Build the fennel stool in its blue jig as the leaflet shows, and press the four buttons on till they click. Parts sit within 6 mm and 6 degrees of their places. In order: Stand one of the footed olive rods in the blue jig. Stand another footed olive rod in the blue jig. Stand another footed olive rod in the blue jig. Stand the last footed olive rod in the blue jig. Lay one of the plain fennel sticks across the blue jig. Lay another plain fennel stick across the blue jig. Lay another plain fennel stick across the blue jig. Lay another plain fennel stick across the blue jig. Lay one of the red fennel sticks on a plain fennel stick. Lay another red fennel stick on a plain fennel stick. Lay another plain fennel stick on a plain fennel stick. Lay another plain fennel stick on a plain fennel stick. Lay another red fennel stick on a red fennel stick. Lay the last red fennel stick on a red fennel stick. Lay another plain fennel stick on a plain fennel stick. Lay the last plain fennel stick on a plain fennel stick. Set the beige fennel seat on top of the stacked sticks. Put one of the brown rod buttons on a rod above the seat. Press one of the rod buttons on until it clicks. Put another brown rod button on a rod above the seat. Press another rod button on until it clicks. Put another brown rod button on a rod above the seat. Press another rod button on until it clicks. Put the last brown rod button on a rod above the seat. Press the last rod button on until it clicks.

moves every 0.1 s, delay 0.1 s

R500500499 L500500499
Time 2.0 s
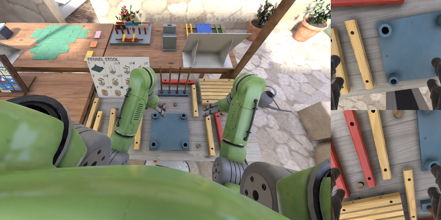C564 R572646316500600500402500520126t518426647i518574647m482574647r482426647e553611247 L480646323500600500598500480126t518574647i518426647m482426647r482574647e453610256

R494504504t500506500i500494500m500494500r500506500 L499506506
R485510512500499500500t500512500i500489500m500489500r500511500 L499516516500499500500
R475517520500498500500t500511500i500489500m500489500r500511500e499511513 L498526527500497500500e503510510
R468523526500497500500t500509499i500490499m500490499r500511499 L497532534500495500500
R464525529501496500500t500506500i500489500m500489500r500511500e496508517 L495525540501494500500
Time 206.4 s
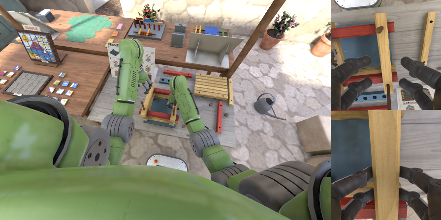C564 R517684350501600503598499481027t519479645i518522646m482522645r482479646e539623275 L466642356499600500405499532041t519528646i518471647m482471646r482529646e458605284

Rt500501500i500499500m500499500r500501500 L471500498
Rt500499500i500501500m500501500r500499500 L458501497500500499500
R501499499t500499500i500501500m500501500r500499500 L451501496e487503498
R501493499t500499500i500501500m500501500r500499500 L448500496e486504501
R501485499t500498500i500502500m500502500r500499500 L450498495
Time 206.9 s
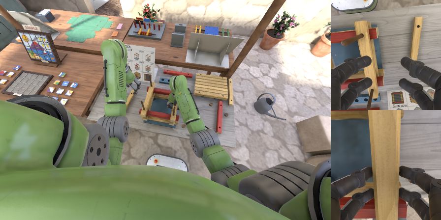C564 R517683350501600503598499482032t519476646i518525646m482525646r482476646e539623275 L447643356501600500405501532041t519528646i518471647m482471646r482529646e453605283

R504478499t500497500i500503500m500503500r500498500 L460497496
R511478497m500502500 L472498497
R526483494r500497500 L486498498
R541491492499501500500t500499500i500501500m500501500r500497500
R551500492t500498500i500501500
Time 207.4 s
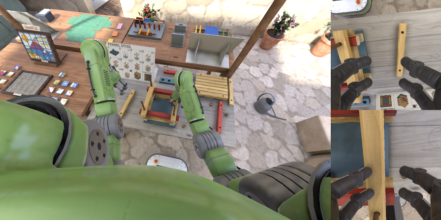C564 R522675349501600503598500482038t519473646i518528646m482527646r482474646e542621273 L432642355501600500405501532041t519528646i518471647m482471646r482529646e448604284

R554506493499501500500m500502500 L502499498
R553511494
R552514496499501500500t500499500r500499500
R551516496
R552517497500501499500
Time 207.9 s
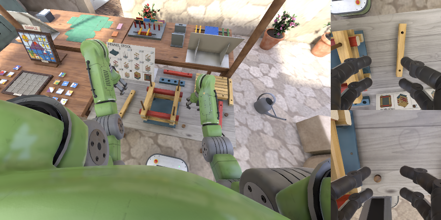C564 R552679346500600501598501480041t519471646i518528646m482529646r482471646e550623268 L431642355500600500405500532041t519528646i518471647m482471646r482529646e448604284

R551518496500502499500t500500501
R551519495
R551519494499501500500
R551519494500501500500
R550519493500501500500
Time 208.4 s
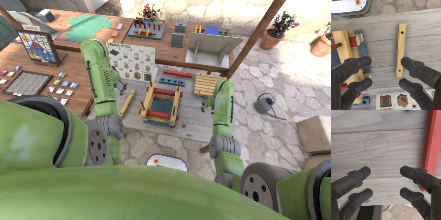C564 R576688345500600500597500478041t519471647i518528646m482529646r482471646e558624269 L431642355500600500405500532041t519528646i518471647m482471646r482529646e448604283

R550520492500501499500
R549520493500501499500
R546520493500501499500
R537518494
R524514495
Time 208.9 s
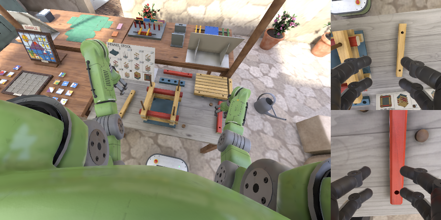C564 R604700341499600499597501476041t519471647i518528646m482529646r482471646e568624273 L431642354500600500405500532041t519528646i518471647m482471646r482529646e448604283

R512508497
hold
hold
hold
hold
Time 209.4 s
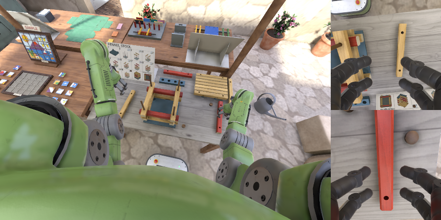C564 R608703340500600500597500476041t519471647i518528646m482529646r482471646e572624274 L431642354500600500405500532041t519528646i518471647m482471646r482529646e448604283

hold
hold
R499500499
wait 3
R500511499
R500524499
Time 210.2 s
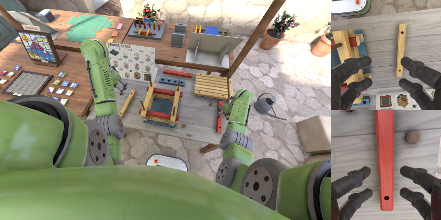C564 R608704340500600500597500476041t519471647i518528646m482529646r482471646e571624274 L431642354500600500405500532041t519528646i518471647m482471646r482529646e448604283

R500535499
R500537500
R499531499
R499521499
R500510499
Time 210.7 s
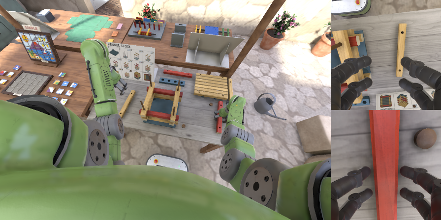C564 R608721340500600499597500476041t519471647i518528646m482529646r482471646e574625279 L431642354500600500405500532041t519528646i518471647m482471646r482529646e448604283

R500502499
R500499499
hold
Rt500503499i500498500m500498500r500502500 L498501499
Rt500505499i500495500m500496500r500504500 L490509498
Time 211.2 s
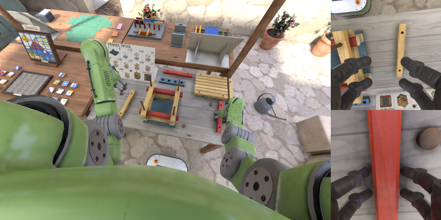C564 R608722340500600500597500476041t519471647i518528646m482529646r482471646e574625280 L431642354500600500405500532041t519528646i518471647m482471646r482529646e448604283

Rt500505500r500504500 L479518495
Rt500504500i500495500m500496500r500504500 L469526493
Rt500504500i500495500m500496500r500504500 L464529493501500500500
Rt500499500i500501500m500496500r500504500 L468525494
R499498499t499500500i500499500m500501500r500500501 L477518495
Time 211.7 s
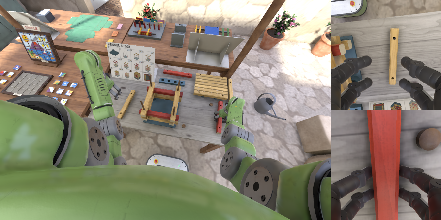C564 R608722340500600500597500476031t519477647i518524647m482524646r482476646e574625280 L418654352501600500405501532041t519528646i518471647m482471646r482529646e445611283

R500490499t500513496i500481494m500483495r500517495 L488509497
R500480499500501500500t500526489i500464483m500466484r500534483
R495466501500503500500t500533483i500454472m500456474r500545473
R488456503500505501500i500455473m500457475r500543474
R479451506500508501500
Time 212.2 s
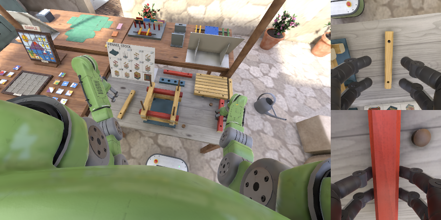C564 R606712341500600500596500473027t519479646i518522646m482522645r482479646e572626276 L413657351500600500405500532041t519528646i518471647m482471646r482529646e443614282

R470455509500511500500r500542475
R462461513499513500500
R457466515499514501500
R454470516499515501500
R452473515499516501500
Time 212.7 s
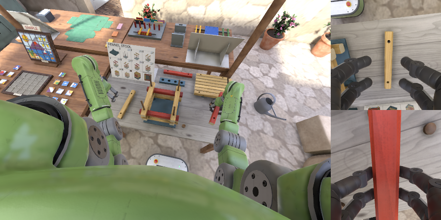C564 R589691347500600500588500453027t519479645i518522646m482522645r482479646e565624273 L414657352500600500405500532041t519528646i518471647m482471646r482529646e443614283

R451473513500517501500
R451472511500518500500 L500499498
R452471509500518500500
R452471508500519501500
R452471506500519501500
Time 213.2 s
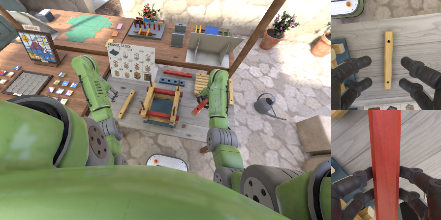C564 R564677353500600501569500428027t519479645i518522646m482522645r482479645e556621276 L414657351500600500405500532041t519528646i518471647m482471646r482529646e443614282

R453470504500519501500
R454468503500519501500
R454468501499519501500
R454468499499519501500
R454469497500518500500
